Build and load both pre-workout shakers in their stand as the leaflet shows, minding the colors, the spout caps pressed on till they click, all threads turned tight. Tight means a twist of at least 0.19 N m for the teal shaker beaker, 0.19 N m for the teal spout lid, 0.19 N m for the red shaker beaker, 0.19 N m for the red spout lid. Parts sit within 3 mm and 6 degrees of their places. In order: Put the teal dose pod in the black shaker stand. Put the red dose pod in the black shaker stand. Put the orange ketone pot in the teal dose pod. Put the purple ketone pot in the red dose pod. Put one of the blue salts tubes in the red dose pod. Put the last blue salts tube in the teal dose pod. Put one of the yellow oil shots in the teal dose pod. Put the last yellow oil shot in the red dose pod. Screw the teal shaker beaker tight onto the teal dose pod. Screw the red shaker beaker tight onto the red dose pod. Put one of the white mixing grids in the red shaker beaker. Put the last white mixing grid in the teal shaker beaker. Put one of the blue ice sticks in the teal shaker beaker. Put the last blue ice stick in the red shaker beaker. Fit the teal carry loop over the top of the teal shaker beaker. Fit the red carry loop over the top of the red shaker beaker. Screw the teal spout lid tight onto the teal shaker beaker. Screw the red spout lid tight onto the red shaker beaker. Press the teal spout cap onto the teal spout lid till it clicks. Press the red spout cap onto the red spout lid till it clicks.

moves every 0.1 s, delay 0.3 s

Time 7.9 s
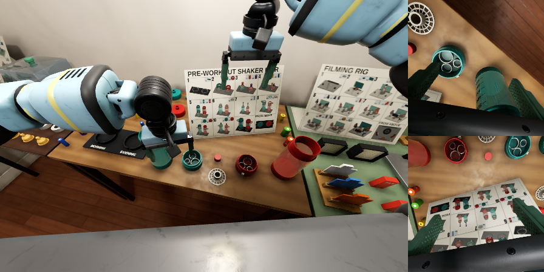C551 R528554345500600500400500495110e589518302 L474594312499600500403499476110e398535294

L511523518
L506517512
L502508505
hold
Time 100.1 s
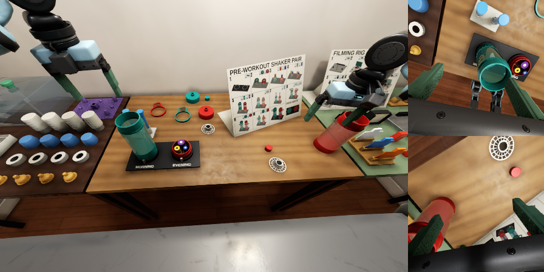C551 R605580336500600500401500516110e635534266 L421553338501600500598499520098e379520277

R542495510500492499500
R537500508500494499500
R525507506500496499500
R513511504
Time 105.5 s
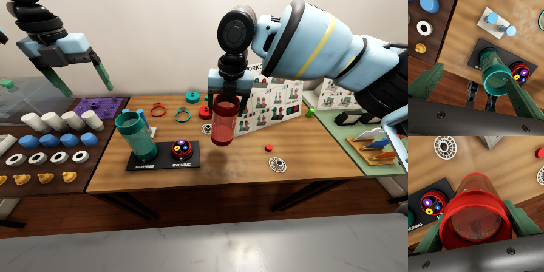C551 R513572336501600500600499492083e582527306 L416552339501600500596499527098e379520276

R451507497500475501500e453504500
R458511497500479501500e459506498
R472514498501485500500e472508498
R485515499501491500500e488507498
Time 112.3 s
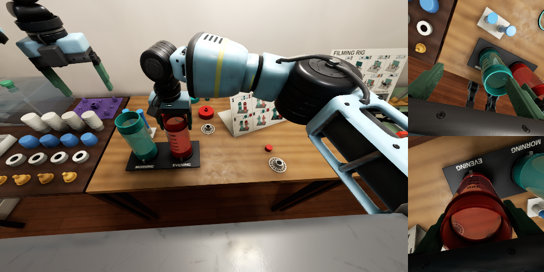C551 R475586334500600501400500500083e547532308 L416552339501600500596499527098e379520276

R500502500500541500500
R500502500500542500500
R500502500500542500500e498497500
R500502500500541500500
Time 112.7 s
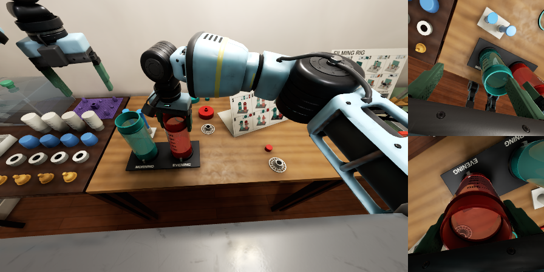C551 R475586334500600501403500526083e548531308 L416552339501600500596499527098e379520276

R500502500500532500500
R499502500500521500500
R499502500500511500500
hold
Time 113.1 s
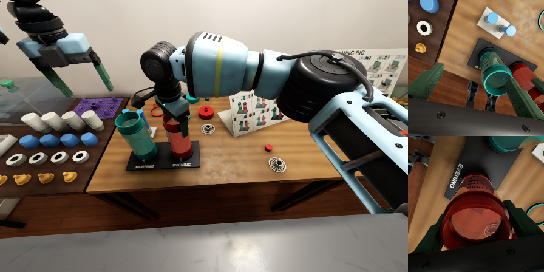C551 R475587334500600501431500572083e547531308 L416552339501600500596499527098e379520276

hold
R499502500499502500514
hold
hold
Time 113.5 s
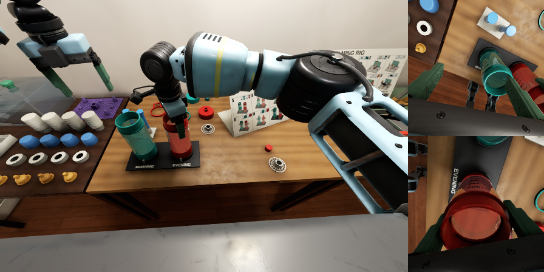C551 R475587334501600501451499587084e547531308 L416552339501600500596499527098e379520276

hold
hold
hold
R500489500
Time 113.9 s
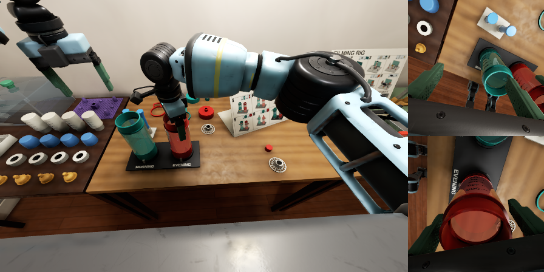C551 R475587334501600500452500588098e547531308 L416552339501600500596499527098e379520276

R500477500
R501464500e499480497
R505459499500501500481e504476496
R522469497501502500500e522482500
R541485495500503500472e542490503
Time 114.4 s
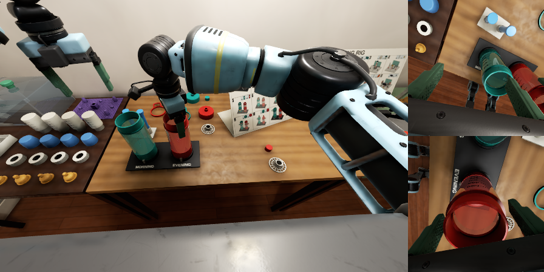C551 R475582334500600500453500588098e547529307 L416552339501600500596499527098e379520276

R551499494500503500500
R553508493500503500485
R551514493500504500500
R550516493499505500500
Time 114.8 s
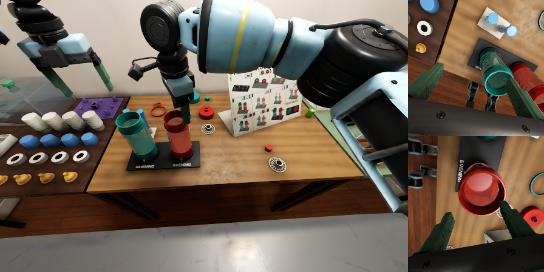C551 R484569333500600501455499589065e557521307 L416552339501600500596499527098e379520276

R551518493499505500500e550507490
R550518493500505499500
R550518492500505499500
R549518493499505500500
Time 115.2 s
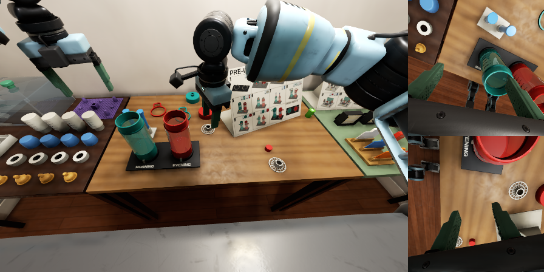C551 R507574329500600501460499592050e580524306 L416552339501600500596499527098e379520276

R550519493499505500500
R549519493500505500500
R549520492500505500500e539509473
R548520493499505499500
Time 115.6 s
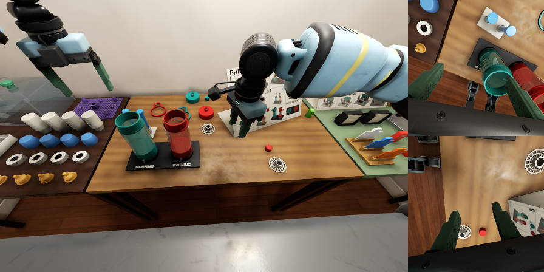C551 R528582326500600501467499595050e601528299 L416552339501600500596499527098e379520276

R547522494499505499500
R545526494500505500500
R543530494500504500500
R539532494500504500500
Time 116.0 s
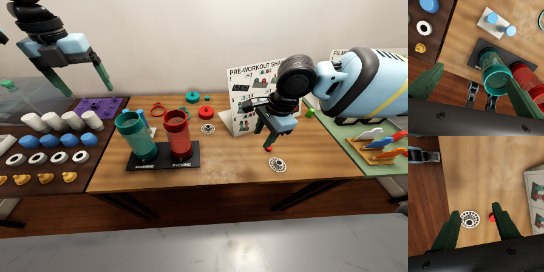C551 R550590323500600500475500597050e618533287 L416552339501600500596499527098e379520276

R531535495500504500500
R523535497500503500500e509508486
R513529498
R505520500500501500500
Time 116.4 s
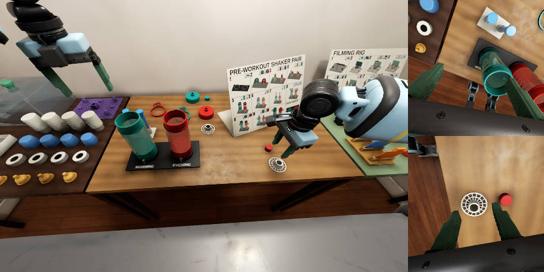C551 R568603320500600500481500598050e630539274 L416552339501600500596499527098e379520276

R502512499
hold
R500500500
hold
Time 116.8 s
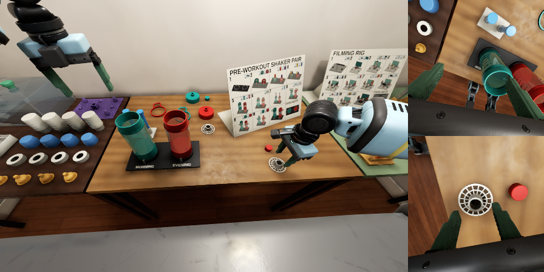C551 R575616319500600500484500599050e633543270 L416552339501600500596499527098e379520276

hold
hold
hold
R499499501
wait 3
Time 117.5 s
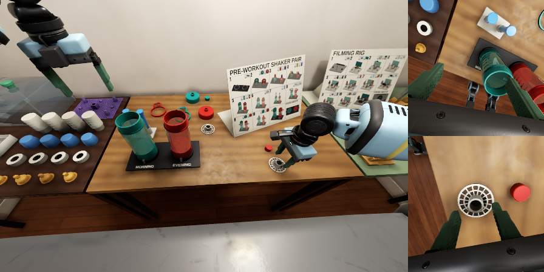C551 R575617319500600500484500599050e633543270 L416552339501600500596499527098e379520276

R501506499
R501512499
R501516499
R500517500500500499490
R500514500
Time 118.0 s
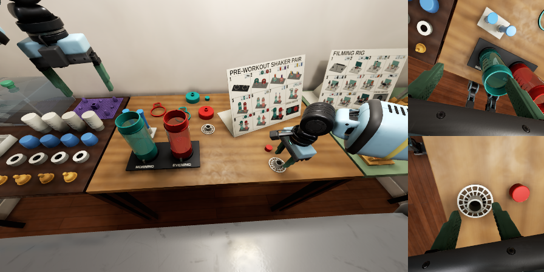C551 R575617319500600500484500599050e632544271 L416552339501600500596499527098e379520276

R500509499
R500504499
hold
hold
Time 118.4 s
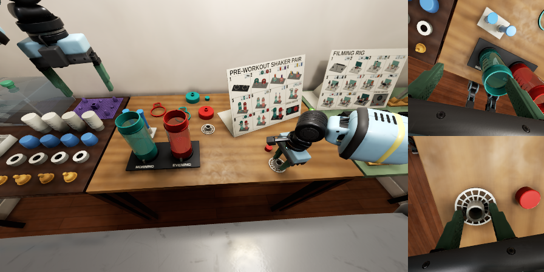C551 R575624318500600500484500599040e632546272 L416552339501600500596499527098e379520276

R500500500500500500481
hold
hold
hold
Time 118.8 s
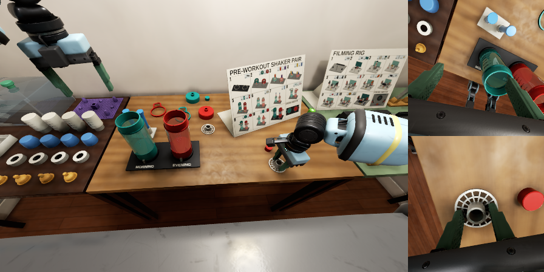C551 R575625318500600500484500599040e632547272 L416552339501600500596499527098e379520276

hold
R500500500500500500492
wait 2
R498490501500500500490
R496479501
R487470502500499500500
R477466504500498500500e491487514
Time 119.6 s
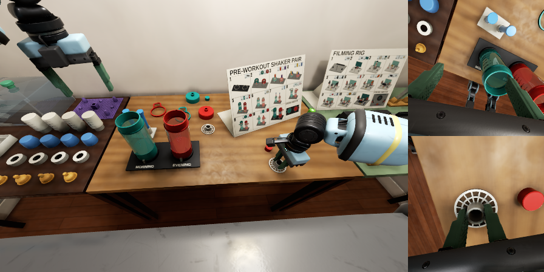C551 R575625318501600500484500599026e632547272 L416552339501600500596499527098e379520276

R468465505500497500500e484485522
R462466506500496500500
R459468506500496501500
R459469507500496501500
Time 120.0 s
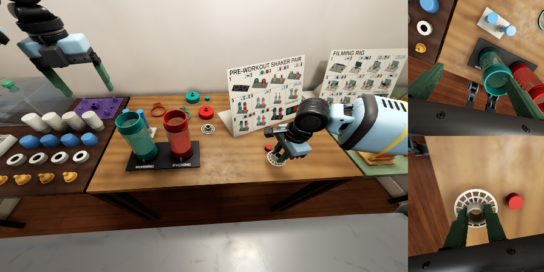C551 R570614320500600500483500599026e630543274 L416552339501600500596499527098e379520276

R458471507500496500500
R457472507500496500500e467484527
R457473506500495500500
R457473506500495500500
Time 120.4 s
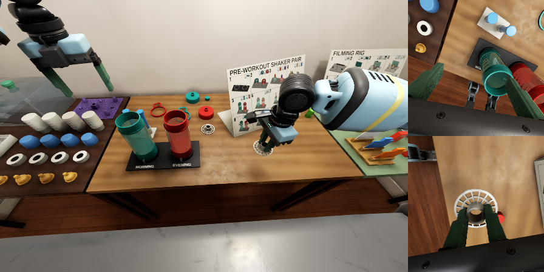C551 R550598323500600500476500597026e620538286 L416552339501600500596499527098e379520276

R457473506500495500500
R456473506500495500500
R456473507500496501500
R456473507500496501500e459484513
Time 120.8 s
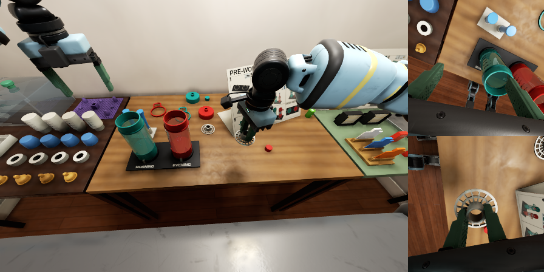C551 R532586326500600500470500595026e605531297 L416552339501600500596499527098e379520276

R457474506500495500500e458482510
R456474506501495500500
R455475507501496500500
R455477506500496500500
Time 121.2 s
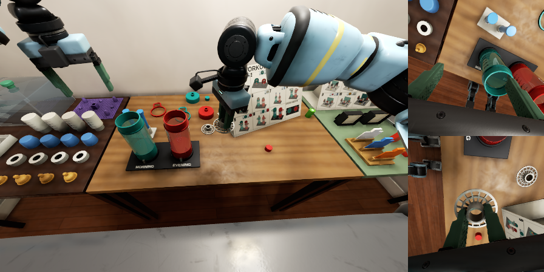C551 R512574329500600500463500593026e588525304 L416552339501600500596499527098e379520276

R453481507500496500500
R453487507500496500500
R459500506501497501500e457498497
R468512505501498501500e468503497
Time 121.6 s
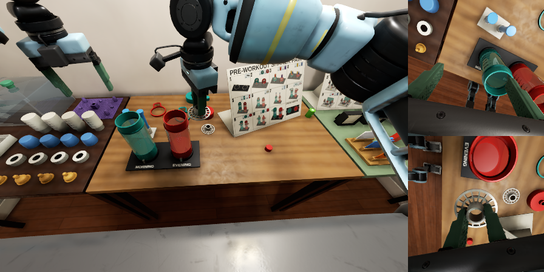C551 R493563332500600500457500590026e567519307 L416552339501600500596499527098e379520276

R482518503
R492517502501499500500
R498512501
hold
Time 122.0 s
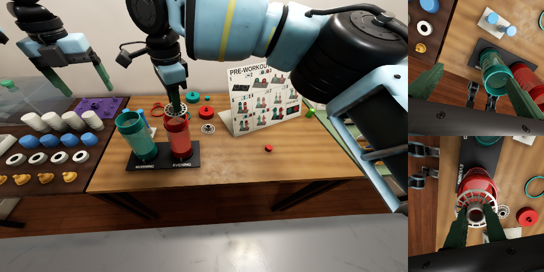C551 R476564334500600500454500589026e548518305 L416552339501600500596499527098e379520276

hold
hold
R501503500
R502506500499500500500
hold
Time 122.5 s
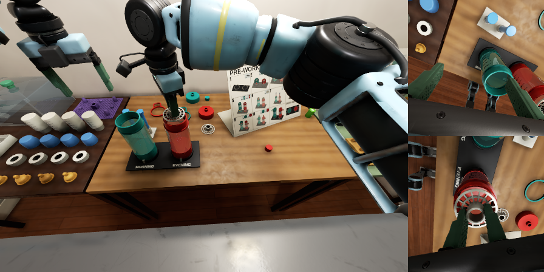C551 R475568334500600501453499588026e546521306 L416552339501600500596499527098e379520276

hold
R500500499
hold
hold
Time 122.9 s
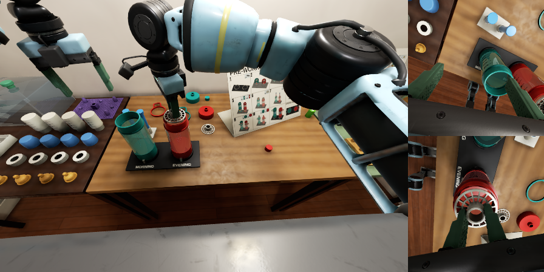C551 R476570334500600500453500588026e547522306 L416552339501600500596499527098e379520276

R499502500
R499504500501500500500
R499504500
R500503500
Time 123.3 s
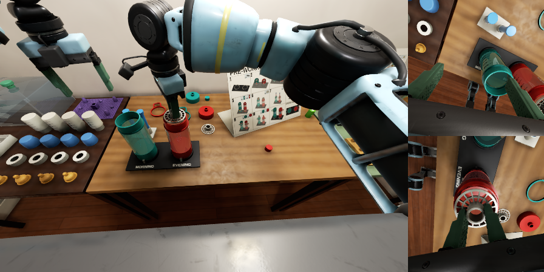C551 R476570334500600500453500588026e547522306 L416552339501600500596499527098e379520276

R500503500
R500503500
R500502500
hold
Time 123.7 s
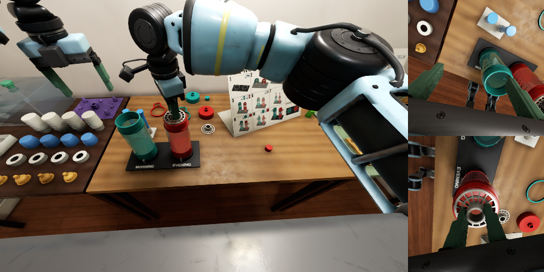C551 R476571334500600501453499588026e547522306 L416552339501600500596499527098e379520276

hold
R500505500
R500510500499500500500
R500512500
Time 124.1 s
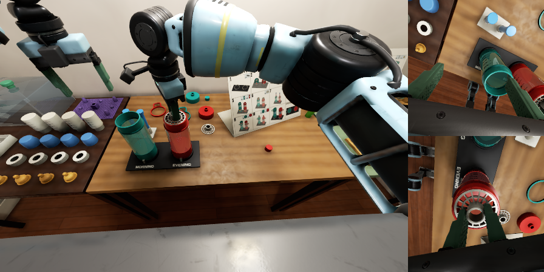C551 R476572334500600501453499588026e547523306 L416552339501600500596499527098e379520276

R500511500
R500507500
hold
hold
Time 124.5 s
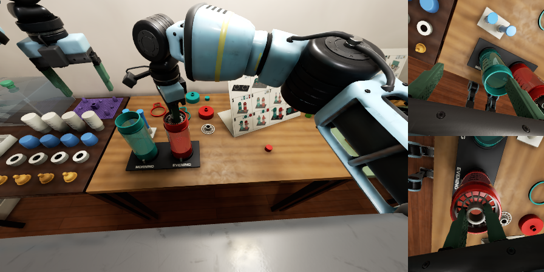C551 R476575334500600500453500588026e547525307 L416552339501600500596499527098e379520276

R500500500500500500510
R500500500500500500506
hold
hold
